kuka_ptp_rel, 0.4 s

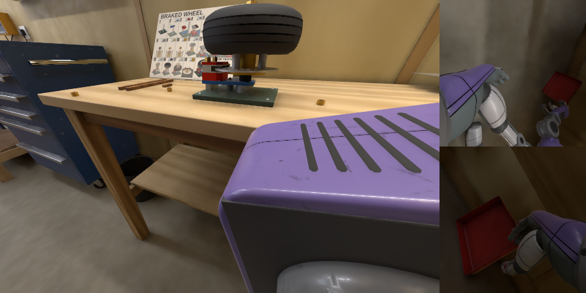R joints 31 -1 42 54 71 46 -60, 192 -551 153, -26 -65 -72, 34 -76 56, 44, tips 15 17 124, 24 76 125, 6 76 125, -10 40 66. L joints 63 -3 -29 51 63 -76 45, 400 -128 248, -66 -75 0, -26 22 94, 96, tips 15 26 115, 22 -118 116, 4 -119 117, -12 -120 113. Torso joints 16. Base. Head -69 31. Camera 239 -84 909, 31 -80 -52, -93 -36 0

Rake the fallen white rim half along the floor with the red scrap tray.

R: PTP_REL {A1 0.79, A2 -0.12, A3 1.29, A4 0.78, A5 -1.65, A6 -1.94, A7 -15.11}
